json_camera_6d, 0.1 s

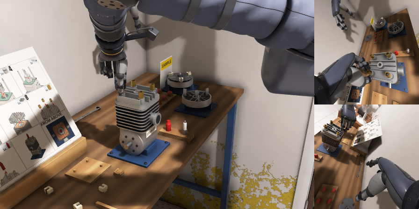R -110 -258 1244, 1 91 42, -69 32 -65, 96, tips 15 -12 123, 24 104 125, 7 106 125, -10 40 66, -21 39 59. L -103 -49 968, 1 91 42, 10 42 -90, 18, tips 15 -30 124, 23 -63 125, 6 -64 125, -10 -40 66, -21 -39 59. Base. Camera 1380, -1 -91 -42
{"right": {"position": [-0.110, -0.258, 1.244], "rotation": [0.725, 0.282, -0.628, -0.688, 0.317, -0.653], "gripper": 0.096, "thumb": [0.015, -0.012, 0.123], "index": [0.024, 0.104, 0.125], "middle": [0.007, 0.106, 0.125], "ring": [-0.010, 0.040, 0.066], "little": [-0.021, 0.039, 0.059]}, "left": {"position": [-0.103, -0.049, 0.968], "rotation": [0.995, -0.051, 0.089, 0.102, 0.416, -0.904], "gripper": 0.018, "thumb": [0.015, -0.030, 0.124], "index": [0.023, -0.063, 0.125], "middle": [0.006, -0.064, 0.125], "ring": [-0.010, -0.040, 0.066], "little": [-0.021, -0.039, 0.059]}, "base": [0.000, 0.000, 0.000]}

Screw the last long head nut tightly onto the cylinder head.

{"right": {"position": [-0.110, -0.259, 1.244], "rotation": [0.725, 0.283, -0.628, -0.688, 0.316, -0.653], "gripper": 0.096, "thumb": [0.015, -0.012, 0.123], "index": [0.024, 0.105, 0.124], "middle": [0.007, 0.106, 0.125], "ring": [-0.010, 0.040, 0.066], "little": [-0.021, 0.039, 0.059]}, "left": {"position": [-0.102, -0.049, 0.967], "rotation": [0.952, -0.136, 0.275, 0.307, 0.395, -0.866], "gripper": 0.019, "thumb": [0.015, -0.030, 0.124], "index": [0.023, -0.063, 0.125], "middle": [0.006, -0.064, 0.126], "ring": [-0.010, -0.040, 0.066], "little": [-0.021, -0.039, 0.060]}, "base": [0.000, 0.000, 0.000]}
